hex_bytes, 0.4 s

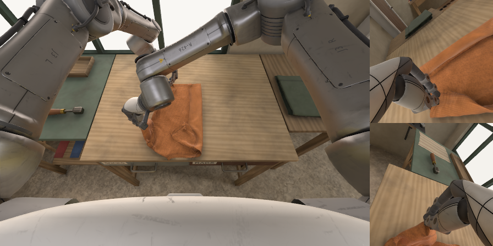R -179 533 318, 0 100 0, -91 0 42, 0, tips 18 49 133, 23 58 136, 6 47 133, -12 51 131. L -79 588 593, 0 100 -1, -100 0 -3, 0, tips 18 -45 134, 25 -56 136, 6 -55 135, -11 -55 132. Base. Head 0 59. Camera 1446, 0 86 51, 100 0 0

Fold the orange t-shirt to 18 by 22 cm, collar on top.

7DF7C37E38038037E3FFF80080080080080080080080080080080080080581F7DD8028047C7FFF7EB84D80C80B7B880E8007BF7FF8007C1800800800800800800
